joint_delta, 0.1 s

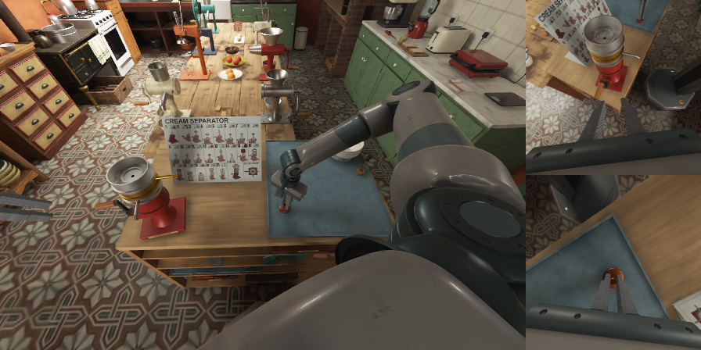R joints 77 60 -120 117 -118 58 138, 438 -349 876, 0 0 -100, 94 34 0, 14. L joints 101 56 -113 88 -55 61 114, 649 315 1132, 4 -50 -87, -100 -8 0, 36. Torso joints 882. Base. Head -32 50. Camera 121 -40 1602, 54 -34 -77, -53 -85 0

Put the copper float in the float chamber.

R530508506527523527500486 B500500500 E500500
